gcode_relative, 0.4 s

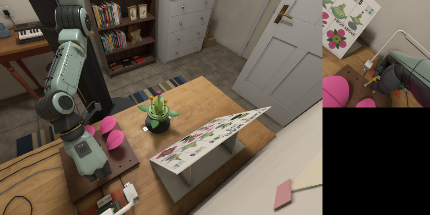R 380 -634 923, 4 -3 -100, 76 -65 5, 10, tips 19 36 149, 21 77 150, 8 52 89, -13 48 79. Base. Camera 591 -754 1470, -10 62 -78, 98 21 4

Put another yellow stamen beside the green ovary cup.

G91 G1 X0.0 Y0.0 Z0.0 A0.0 B0.0 C0.0 S1.4
M100 (thumb) 0.0 4.9 0.0
M100 (index) 0.8 -7.6 0.1
